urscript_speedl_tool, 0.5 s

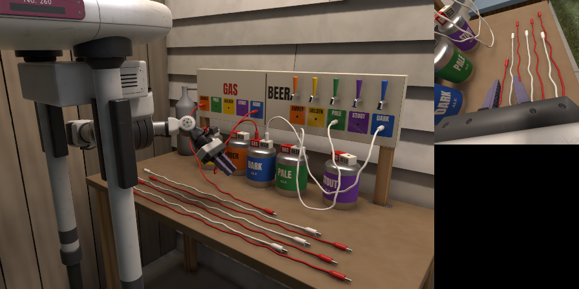R 42 399 1098, 69 65 -34, -49 7 -87, 28. Base. Camera 539, 0 27 96, 100 1 0

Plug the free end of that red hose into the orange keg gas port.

speedl(in_tool([-0.008, -0.054, 0.200, -0.52, 0.20, 0.23]), a=5)
rq_move(191)
set_base([0.000, 0.000, 0.000])
